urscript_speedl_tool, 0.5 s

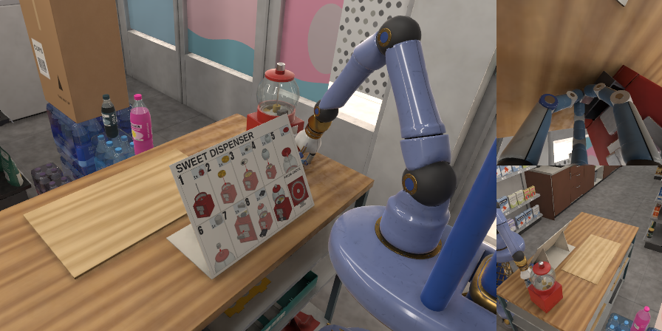R 211 738 1128, -21 94 28, -55 -35 76, 9, tips 0 -2 145, 15 9 146, -16 9 146. Base. Camera 766, 3 56 83, 100 -5 0

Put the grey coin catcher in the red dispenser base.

speedl(in_tool([0.000, 0.036, 0.020, -0.47, -0.01, 0.00]), a=5)
rq_move(255)
set_thumb([0.000, -0.005, 0.002])
set_index([0.004, 0.000, 0.002])
set_middle([-0.004, 0.000, 0.002])
set_base([0.000, 0.000, 0.000])
